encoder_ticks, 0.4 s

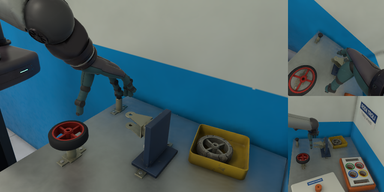R joints 54 49 63 98 -8 48 -76, 519 31 1006, 1 0 -100, 22 98 0, 96, tips 15 -21 118, 21 111 122, 4 115 120, -13 116 116, -28 112 97. Torso joints 715. Base. Camera 812 -351 1286, -38 79 -48, 89 45 5
2660,2600,2769,3162,1959,2591,1179,96,15,-21,118,21,111,122,4,115,120,-13,116,116,-28,112,97,715,0,0,2048

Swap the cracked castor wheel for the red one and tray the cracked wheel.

2806,2614,2787,3294,1943,2573,1071,96,15,-21,118,21,115,119,4,116,120,-13,115,117,-28,113,96,715,0,0,2048
